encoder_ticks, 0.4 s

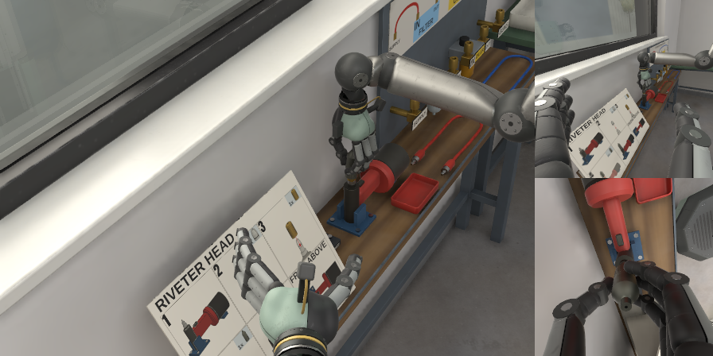R joints 28 -2 18 71 -57 -101 -118, 600 -256 176, 2 0 -100, -93 36 -2, 23, tips 0 -20 145, 23 9 145, 0 21 147, -23 10 144. L joints -19 57 29 105 -60 47 116, 466 334 484, 41 -91 -7, -90 -39 -21, 126, tips 0 76 145, 23 -74 147, 0 -74 147, -23 -74 147. Torso joints 924. Base. Camera 190 906 1127, 37 -69 -62, -91 -42 -8
2367,2028,2247,2860,1404,897,704,23,0,-20,145,23,9,145,0,21,147,-23,10,144,1828,2693,2381,3240,1368,2587,3370,126,0,76,145,23,-74,147,0,-74,147,-23,-74,147,924,0,0,2048

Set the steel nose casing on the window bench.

2330,1998,2228,2995,1486,837,772,7,0,-8,141,23,9,144,0,7,143,-23,10,145,1830,2694,2378,3238,1369,2587,3370,126,0,76,145,23,-74,147,0,-74,147,-23,-74,147,924,0,0,2048
